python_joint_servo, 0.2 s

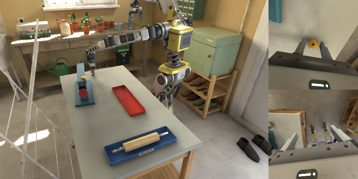R joints 126 3 -100 67 -54 97 -117, 436 31 412, 0 0 -100, 0 -100 0, 110. L joints 71 65 -97 60 96 -64 66, 441 531 20, 0 0 -100, 95 -31 0, 46. Torso joints 428. Base. Camera -916 1178 720, 66 -55 -51, -64 -77 0
right.servo_j([2.200, 0.044, -1.753, 1.167, -0.938, 1.690, -2.037])
right.gripper.move(0.110)
left.servo_j([1.232, 1.137, -1.700, 1.046, 1.670, -1.124, 1.154])
left.gripper.move(0.046)
torso.move(0.428)
base.move(0.000, 0.000, 0.000)

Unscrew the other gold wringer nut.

right.servo_j([2.200, 0.045, -1.752, 1.169, -0.938, 1.689, -2.037])
left.servo_j([1.333, 1.189, -1.748, 1.124, 1.667, -1.176, 1.182])
